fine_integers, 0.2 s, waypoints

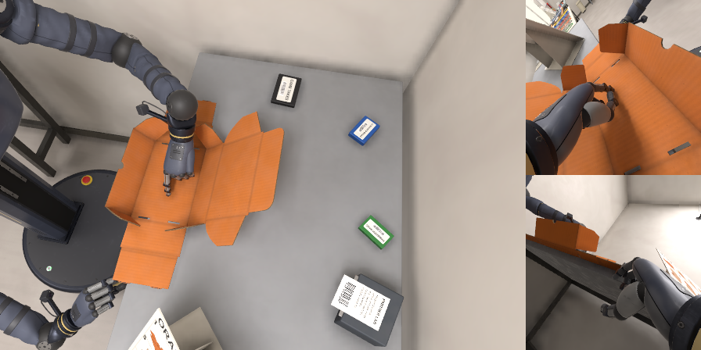R 389 -227 738, 69 66 -28, 20 19 96, 37, tips 15 11 124, 15 83 125, 6 43 74, -10 40 66, -21 39 60. L 479 80 815, 0 6 -100, 3 100 6, 0, tips 33 -78 94, 29 -110 122, 6 -40 64, -10 -38 58, -22 -37 55. Base. Camera 762 -294 1732, -5 41 -91, 98 18 2
38870,-22680,73806,8588,20141,15159,3718,1485,1090,12414,1471,8280,12505,629,4336,7449,-966,4015,6621,-2139,3937,5999,47942,8029,81493,468,31394,961,0,3291,-7809,9435,2904,-11011,12218,565,-4016,6380,-982,-3783,5841,-2186,-3718,5485,0,0,0

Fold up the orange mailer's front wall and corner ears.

38928,-22899,76499,8412,20369,15178,3714,1486,1060,12411,1457,8297,12516,630,4340,7409,-1017,4018,6603,-2113,3939,5945,47916,8065,80957,421,31383,1330,0,3306,-7817,9507,2797,-10868,12284,567,-3966,6451,-988,-3762,5817,-2172,-3723,5486,1,0,-2
